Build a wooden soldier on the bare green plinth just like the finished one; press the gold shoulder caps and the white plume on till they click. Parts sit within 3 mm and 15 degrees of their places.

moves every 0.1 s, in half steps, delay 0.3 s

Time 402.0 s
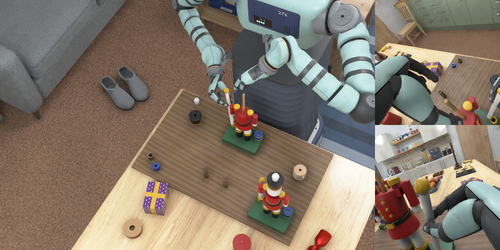C559 R498898514563535431431485430001t513530604i514549605m505538553e461886629 L515850496487596523587499550042t513498605i513424605m505464562e600830460

R515496489521494509500 L569576435505528502500e548572540
R514498488521496509500 L567586436504530500500e530562536
R514498488520496507500 L566592437503530501500e515554531
R511498491515496505500 L565594440504530500500e499548523
R510500497507498505500 L563592441504530500500e486542512
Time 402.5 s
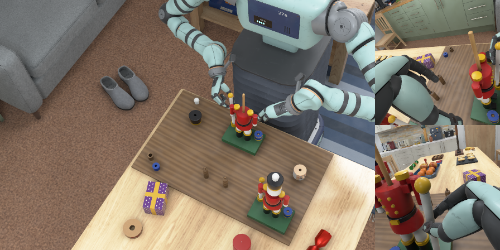C559 R500897510562553442435495425001t514530604i514549605m505538553e448883614 L533867475492595531596500527042t513498605i513424605m505464562e631849471

R506500499504498502500 L561592445503530501500e475538505
L558592449502528499500e465534499
L549590456502522499500
L537588468502518499500
L523584480499512498500
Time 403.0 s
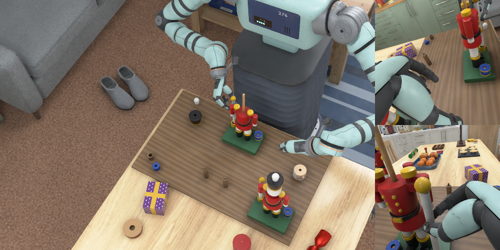C559 R502897509561561449437499423001t514530604i514549605m505538553e445882605 L550892458500593537600500499042t513498605i513424605m505464562e637861480

L511572491497506499500
L506542499
hold
hold
hold
